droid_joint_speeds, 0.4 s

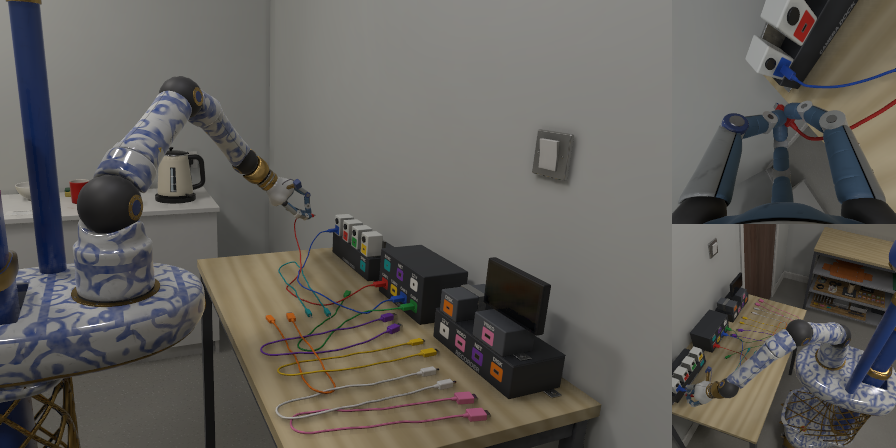R joints -56 51 -9 79 116 -33 103, 604 426 132, 75 0 -66, -66 1 -75, 4, tips 0 -5 142, 13 2 145, -12 2 145. Torso joints 513. Base. Camera 59 -1051 547, 38 88 -27, 92 -39 4

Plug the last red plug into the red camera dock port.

[0.01, -0.09, -0.26, 0.42, -0.32, 0.33, 0.40, 1.00, 0.000, 0.000, 0.000, 0.000, 0.000, 0.000, 0.000, 0.000, 0.000, 0.000, 0.000, 0.000, 0.000]
